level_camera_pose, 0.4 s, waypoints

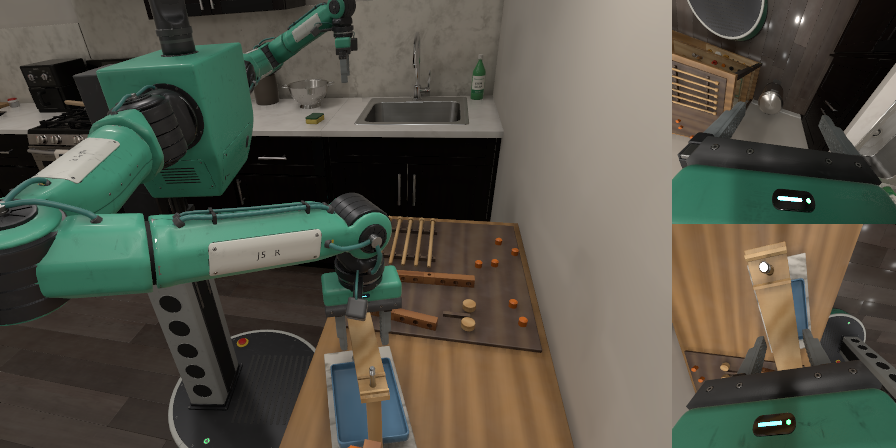R 8 484 462, 0 100 0, -100 0 -9, 54. L 13 265 1442, 0 100 0, 8 0 100, 110. Base. Camera 1504, -4 51 86, 100 8 0
R502621365500600500400500491054 L503566610500600500508500600110 B500500500

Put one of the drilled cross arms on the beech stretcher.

R502616368501600500400501491054 L503566611500600500508500600110
